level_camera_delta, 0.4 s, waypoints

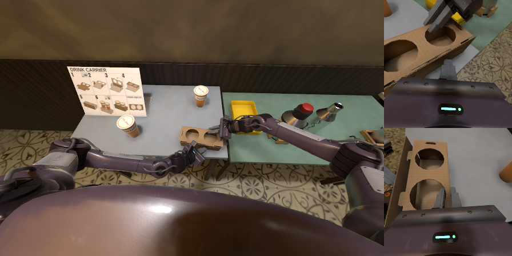R 108 649 395, -74 64 22, 15 -17 97, 14. L 65 666 284, 61 58 54, 66 0 -75, 0. Base. Camera 709, 0 84 54, 100 0 0

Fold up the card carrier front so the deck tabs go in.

R497503493499499500497 L499498500501499500501 B500500500
